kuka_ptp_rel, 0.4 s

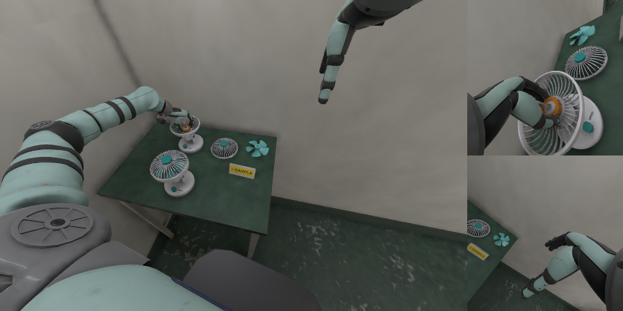R joints 142 50 -89 106 -108 97 -124, 404 -3 468, 0 0 -100, 100 0 0, 81, tips 13 -10 103, 18 89 104, 3 90 105. L joints 49 75 -51 68 123 -54 -24, 559 466 112, 0 0 -100, -88 48 0, 34, tips 13 -15 104, 17 -62 105, 4 -61 105. Torso joints 271. Base. Camera 116 32 594, 58 26 -77, 37 -93 -4

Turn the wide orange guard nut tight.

R: PTP_REL {A1 0.00, A2 -0.02, A3 -0.01, A4 -0.06, A5 0.00, A6 0.00, A7 -0.04}
L: PTP_REL {A1 3.26, A2 -7.95, A3 5.42, A4 -16.21, A5 12.63, A6 -21.40, A7 -21.39}
L: GRIP(17.3)
L: SET_thumb({thumb_x 0.5, thumb_y -5.9, thumb_z -3.5})
L: SET_index({index_x -0.3, index_y 5.4, index_z -2.9})
L: SET_middle({middle_x -0.6, middle_y 2.6, middle_z -1.1})
